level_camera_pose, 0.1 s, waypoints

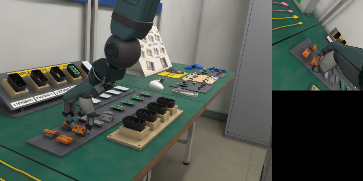R -118 274 585, 6 99 11, -89 0 45, 17, tips 15 26 125, 15 70 125, 6 44 68. Base. Camera 310, 2 28 96, 100 -8 0
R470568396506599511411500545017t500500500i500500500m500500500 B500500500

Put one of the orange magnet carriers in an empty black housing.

R470566396505599510411500545001t501506498i500493499m500500497 B501500500
